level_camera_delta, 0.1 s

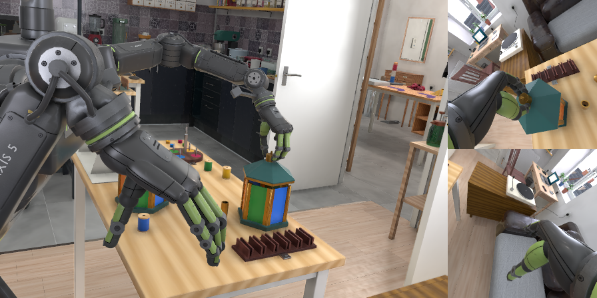R -47 253 443, 0 100 0, 100 0 4, 96, tips 15 -12 123, 21 106 124, 4 106 125, -13 107 122, -28 104 102. L 173 351 1162, 0 100 -1, -69 0 73, 20, tips 16 -29 124, 24 -64 125, 6 -64 125, -10 -42 56, -22 -42 51. Base. Camera 1356, 3 29 96, 99 -10 0

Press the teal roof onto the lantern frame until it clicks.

R500500500500500500500 L500500500500500500485t501484495i498509497m500507497r500500500l501501500 B500500500
